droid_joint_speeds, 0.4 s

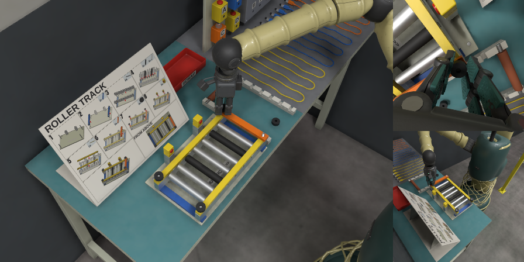R joints 128 35 63 98 -61 -83 25, 745 -134 93, 0 0 -100, 48 -88 0, 23. Torso joints 404. Base. Camera 424 652 1151, 27 -51 -82, -88 -47 0

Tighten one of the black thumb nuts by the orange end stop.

[0.18, -0.09, -0.28, 0.00, 0.18, 0.18, 1.90, 0.88, 0.005, 0.000, 0.000, 0.000]
